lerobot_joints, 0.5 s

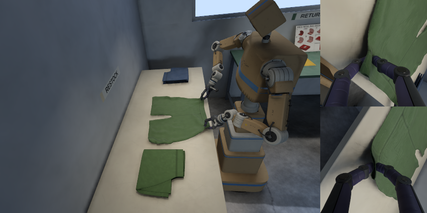R joints 57 49 -122 115 15 -38 66, 339 -169 836, 52 43 -74, 57 47 67, 0, tips 0 -6 147, 0 9 147. L joints -2 37 -48 117 1 -49 -145, 340 157 835, 59 -31 -74, 67 -32 67, 0, tips 0 3 147, 0 -12 148. Torso joints 586. Base. Camera 477 1081 1790, 15 -76 -63, -99 -10 -11
{"right_j1.pos": 56.7, "right_j2.pos": 48.9, "right_j3.pos": -122.0, "right_j4.pos": 115.2, "right_j5.pos": 15.2, "right_j6.pos": -37.8, "right_j7.pos": 66.0, "right_grip.pos": 0, "right_thumb_x.pos": 0.0, "right_thumb_y.pos": -6.0, "right_thumb_z.pos": 147.1, "right_index_x.pos": 0.0, "right_index_y.pos": 9.0, "right_index_z.pos": 147.2, "left_j1.pos": -1.8, "left_j2.pos": 36.9, "left_j3.pos": -48.3, "left_j4.pos": 116.7, "left_j5.pos": 0.9, "left_j6.pos": -49.3, "left_j7.pos": -144.5, "left_grip.pos": 0, "left_thumb_x.pos": 0.0, "left_thumb_y.pos": 3.4, "left_thumb_z.pos": 146.8, "left_index_x.pos": 0.0, "left_index_y.pos": -12.1, "left_index_z.pos": 147.7, "t1.pos": 586.1, "forward.pos": 0.0, "left.pos": 0.0, "turn_left.pos": 0.0}

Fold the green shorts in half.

{"right_j1.pos": 54.0, "right_j2.pos": 49.6, "right_j3.pos": -122.6, "right_j4.pos": 117.1, "right_j5.pos": 19.0, "right_j6.pos": -39.0, "right_j7.pos": 61.9, "right_grip.pos": 0, "right_thumb_x.pos": 0.0, "right_thumb_y.pos": 27.3, "right_thumb_z.pos": 124.4, "right_index_x.pos": 0.0, "right_index_y.pos": -37.1, "right_index_z.pos": 112.9, "left_j1.pos": -4.7, "left_j2.pos": 37.5, "left_j3.pos": -49.9, "left_j4.pos": 118.4, "left_j5.pos": 6.1, "left_j6.pos": -49.2, "left_j7.pos": -148.4, "left_grip.pos": 0, "left_thumb_x.pos": 0.0, "left_thumb_y.pos": -29.5, "left_thumb_z.pos": 123.4, "left_index_x.pos": 0.0, "left_index_y.pos": 33.9, "left_index_z.pos": 113.9, "t1.pos": 586.1, "forward.pos": 0.0, "left.pos": 0.0, "turn_left.pos": 0.0}
